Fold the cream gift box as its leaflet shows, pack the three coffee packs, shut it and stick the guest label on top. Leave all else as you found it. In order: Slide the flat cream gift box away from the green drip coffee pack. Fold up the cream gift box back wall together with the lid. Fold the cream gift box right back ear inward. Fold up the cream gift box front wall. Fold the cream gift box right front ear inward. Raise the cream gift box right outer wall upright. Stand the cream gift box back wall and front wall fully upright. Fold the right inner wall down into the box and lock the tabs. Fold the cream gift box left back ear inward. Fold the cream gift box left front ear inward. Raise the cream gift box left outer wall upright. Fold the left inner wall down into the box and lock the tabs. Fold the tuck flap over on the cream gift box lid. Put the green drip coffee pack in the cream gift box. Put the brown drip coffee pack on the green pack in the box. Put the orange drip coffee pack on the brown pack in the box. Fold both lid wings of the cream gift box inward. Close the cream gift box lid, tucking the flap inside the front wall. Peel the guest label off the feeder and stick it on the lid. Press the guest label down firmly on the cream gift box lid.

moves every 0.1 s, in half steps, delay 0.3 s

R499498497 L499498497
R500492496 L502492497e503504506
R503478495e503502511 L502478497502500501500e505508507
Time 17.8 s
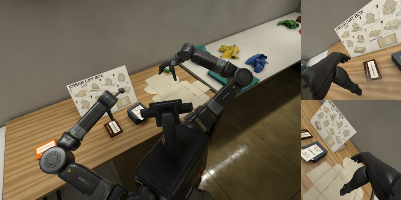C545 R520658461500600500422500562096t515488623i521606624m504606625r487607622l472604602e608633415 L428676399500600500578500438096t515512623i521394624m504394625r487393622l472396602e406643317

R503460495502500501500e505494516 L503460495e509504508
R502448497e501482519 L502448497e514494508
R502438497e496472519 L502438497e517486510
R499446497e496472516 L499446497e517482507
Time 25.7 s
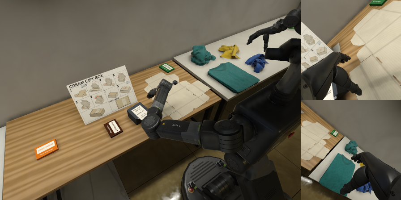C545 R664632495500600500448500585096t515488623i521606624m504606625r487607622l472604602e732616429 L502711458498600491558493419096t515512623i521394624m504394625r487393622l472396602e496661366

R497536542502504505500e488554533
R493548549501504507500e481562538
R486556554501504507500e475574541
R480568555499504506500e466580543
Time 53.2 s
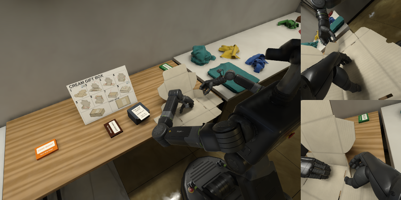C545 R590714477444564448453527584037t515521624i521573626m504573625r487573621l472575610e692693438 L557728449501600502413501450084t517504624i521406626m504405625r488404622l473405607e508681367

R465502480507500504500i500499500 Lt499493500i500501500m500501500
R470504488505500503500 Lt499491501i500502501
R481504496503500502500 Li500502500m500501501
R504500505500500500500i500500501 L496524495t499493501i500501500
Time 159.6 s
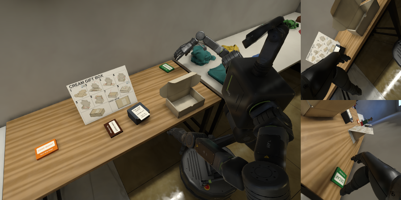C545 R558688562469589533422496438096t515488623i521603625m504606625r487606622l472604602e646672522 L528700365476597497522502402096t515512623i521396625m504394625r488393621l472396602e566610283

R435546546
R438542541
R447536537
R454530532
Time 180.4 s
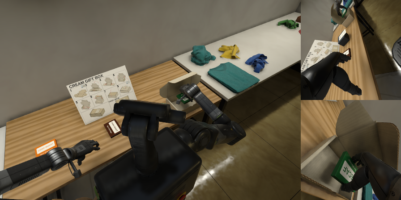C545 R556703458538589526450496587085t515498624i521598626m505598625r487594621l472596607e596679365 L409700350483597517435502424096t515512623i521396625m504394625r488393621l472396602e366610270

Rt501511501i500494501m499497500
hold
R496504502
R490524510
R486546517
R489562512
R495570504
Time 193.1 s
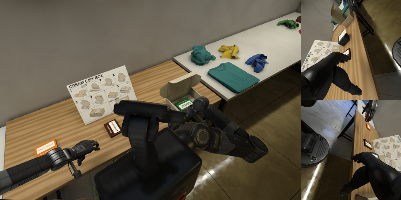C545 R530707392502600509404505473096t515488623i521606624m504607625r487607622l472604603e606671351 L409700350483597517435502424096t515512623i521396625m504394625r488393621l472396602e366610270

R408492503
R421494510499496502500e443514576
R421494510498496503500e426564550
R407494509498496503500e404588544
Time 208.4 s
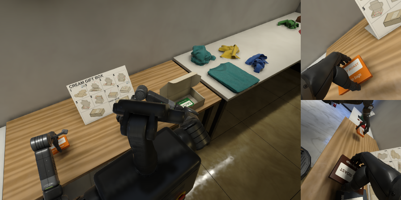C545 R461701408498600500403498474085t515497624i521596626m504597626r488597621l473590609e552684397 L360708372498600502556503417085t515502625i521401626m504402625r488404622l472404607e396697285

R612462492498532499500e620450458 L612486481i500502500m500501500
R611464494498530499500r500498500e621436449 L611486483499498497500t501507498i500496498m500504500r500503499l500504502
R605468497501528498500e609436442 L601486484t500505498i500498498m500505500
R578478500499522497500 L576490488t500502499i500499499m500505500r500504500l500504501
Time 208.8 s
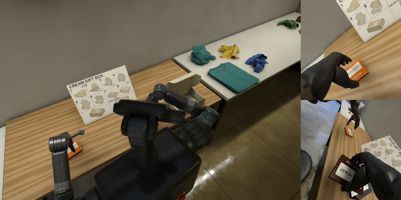C545 R485694406497600500400497497085t515497624i521596626m504597625r488597622l473590609e578676390 L383705368498600502557503418071t515491626i521405627m504405625r488405622l472404607e404703283

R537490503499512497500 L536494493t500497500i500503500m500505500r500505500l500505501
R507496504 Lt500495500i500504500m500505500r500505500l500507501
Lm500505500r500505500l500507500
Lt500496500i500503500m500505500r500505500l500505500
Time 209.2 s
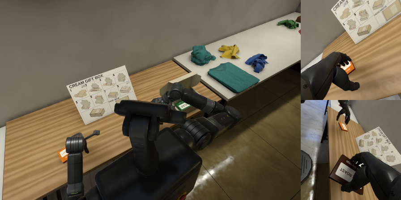C545 R501689406498600500401498511085t515497624i521596626m504597625r488597622l473591609e593668381 L399703366498600502558503419074t515496624i521403626m504410625r488409622l472410609e410706285

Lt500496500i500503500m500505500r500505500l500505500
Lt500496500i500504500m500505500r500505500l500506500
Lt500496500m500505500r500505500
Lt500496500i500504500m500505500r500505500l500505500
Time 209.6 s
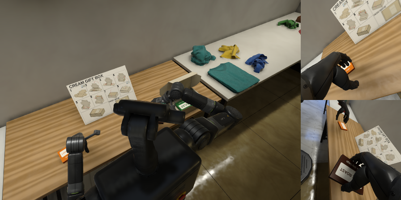C545 R501689406499600500401499512085t515497624i521596626m504597625r488597622l473591609e594667381 L398703366499600502558502418062t515490624i521409626m504417625r488417621l472419609e410706285

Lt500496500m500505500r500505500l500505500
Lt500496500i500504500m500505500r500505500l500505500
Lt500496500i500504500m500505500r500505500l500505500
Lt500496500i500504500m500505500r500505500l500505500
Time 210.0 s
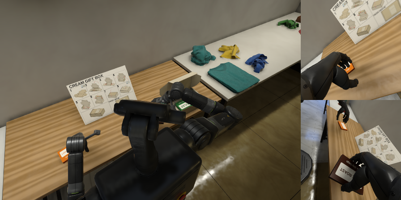C545 R501689406499600500401499512085t515497624i521596626m504597625r488597622l473591609e594667381 L399703366499600502558502418051t515485624i521413626m504424625r488423622l473426609e410706285

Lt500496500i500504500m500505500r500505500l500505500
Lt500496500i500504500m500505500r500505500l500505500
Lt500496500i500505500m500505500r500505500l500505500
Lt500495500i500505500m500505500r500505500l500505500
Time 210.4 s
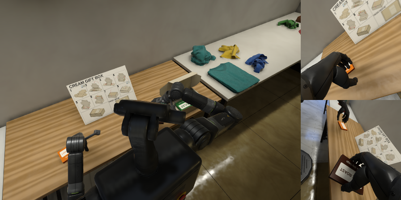C545 R501689406499600500401499512085t515497624i521596626m504597625r488597622l472591609e594667381 L399703366499600502558502418041t515480624i521418626m504430625r488430622l473432609e410706285

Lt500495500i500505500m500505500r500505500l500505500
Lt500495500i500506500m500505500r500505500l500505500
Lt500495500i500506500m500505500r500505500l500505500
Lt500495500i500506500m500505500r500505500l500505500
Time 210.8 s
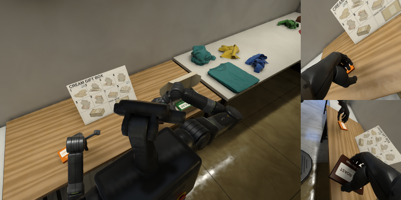C545 R501689406499600500401499512085t515497624i521596626m504597625r488597622l472591608e594668381 L399703366499600502558502418031t515476625i521423626m504436625r488435622l473438609e410706285

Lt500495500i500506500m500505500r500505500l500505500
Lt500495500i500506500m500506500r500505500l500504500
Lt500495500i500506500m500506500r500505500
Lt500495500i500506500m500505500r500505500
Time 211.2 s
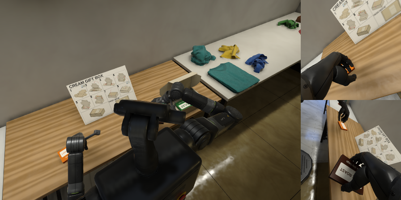C545 R501689406499600500401499512085t515497624i521596626m504597625r488597622l472592608e594668381 L399703366499600502558502418017t515469625i521432626m504443626r488442622l473445609e410706285

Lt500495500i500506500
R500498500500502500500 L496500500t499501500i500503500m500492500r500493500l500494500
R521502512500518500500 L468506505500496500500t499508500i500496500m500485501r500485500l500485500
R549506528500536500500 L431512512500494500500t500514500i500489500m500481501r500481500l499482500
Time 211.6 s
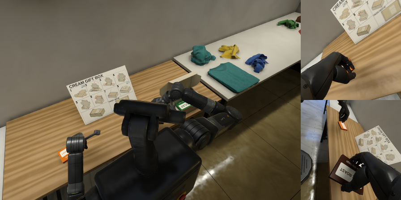C545 R501689406499600500401499512085t515497624i521596626m504597625r488597622l472592608e594668381 L399703366499600502558502418005t516464625i521438626m504449626r488448622l473447609e410706285

R571510538500550500500 L406516516500492500500t500517500i500484500m500482500r500482500l498482500
R579512543500556500500 L398516518500490500500t500518500i500483500m500483499l500486500
R587514549501560498500 L404516519500490500500t500518500i500482500m500484499r500484500l500482500
R592516552501560498500 L415514516500492500500t500518499i500483499m500483499r500484500l501485499
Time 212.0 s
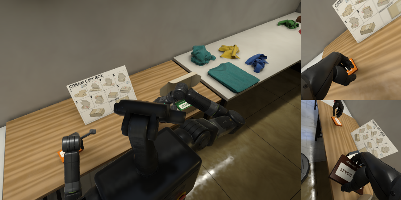C545 R510690411498600500406498533085t515497624i521596626m504597625r488597622l472592608e597672372 L387705368499600502561502420031t515476625i521430626m504429626r488429622l472428609e406704285

R594516553501554498500 L430512513500494500500t500518499i500483499m500483499r500481500l501487496
R596516554501548498500 L444510510502494501500t500518499i500486500m500482500r500484499l500487494
R597516555501538498500 L468504505t500514499i500490500m500486500r500486500l500490495
R597516555501530498500 Li500493499r500491500
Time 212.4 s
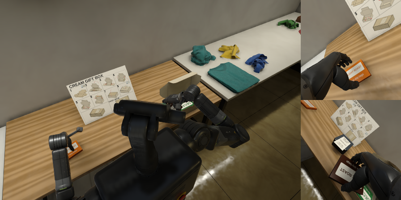C545 R526694420498600501424498564085t515497624i521596626m504597625r488597622l472592608e598678361 L371708371499600501565501424070t515495624i521410626m504410625r488411622l472409609e402701287

R596514554500522500500 L498500499r500495500l499494497
R595516556500516500500 Ll499494497
R575516566501512498500
R553516576501510498500
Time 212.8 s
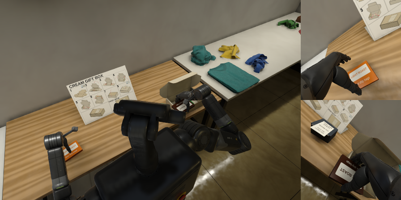C545 R549698433499600501444498583085t515497624i521596626m504597625r488597622l472592608e598682352 L366709372499600502566502425096t515512623i521396625m504394625r487394622l473401605e400700287

R517512579501506498500t500512502m499497500
R486510573
R468506560
R469504547
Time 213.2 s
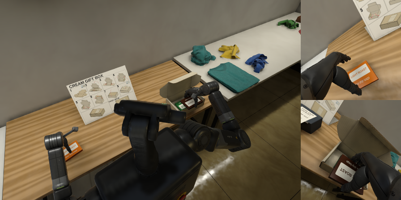C545 R561701447498600501450498586085t515497625i521596626m504597625r488597622l472592608e598680358 L366709372499600502566502425096t515512623i521396625m504394625r487393622l472396602e400700287

R480500528
L498498499
hold
hold
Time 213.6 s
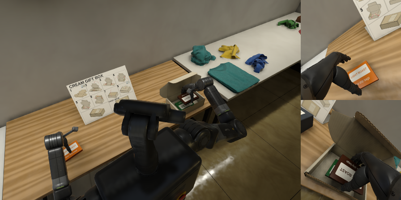C545 R556703457499600501450499586085t515497625i521596626m504597625r487597622l472592608e597677367 L366709372499600502566502425096t515512623i521396625m504394625r487393622l472396602e400700287

hold
R498498499
hold
R494498499 L497502498
R492498498
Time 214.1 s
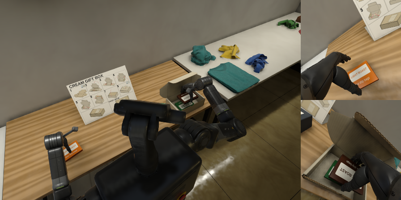C545 R556703458499600502450498586085t515497625i521596626m504597625r487597622l472592608e596676368 L366709372499600502566502425096t515512623i521396625m504394625r487393622l472396602e400700287

L497502498
hold
hold
hold
hold
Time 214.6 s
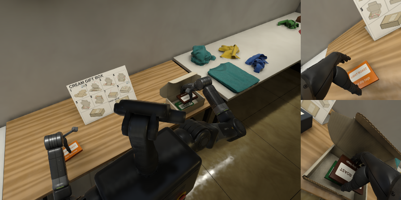C545 R555703458499600502450498586085t515497625i521596626m504597625r487597622l472592608e596676368 L365709372499600502566502425096t515512623i521396625m504394625r487393622l472396602e400700287

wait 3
R497500501
R492516509
R490534517
R492548514
R494554506
R498552499t499512501m501496500r500497501
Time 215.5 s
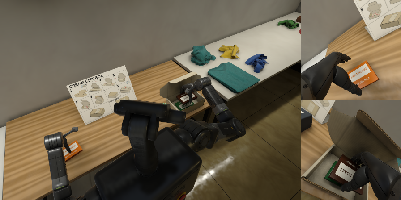C545 R554707460499600501450498586085t515497625i521596626m504597625r487597622l472592608e595677369 L365709372499600502566502425096t515512623i521396625m504394625r487393622l472396602e400700287

R499546497
R498538499
R497528498
R498514499r500499500
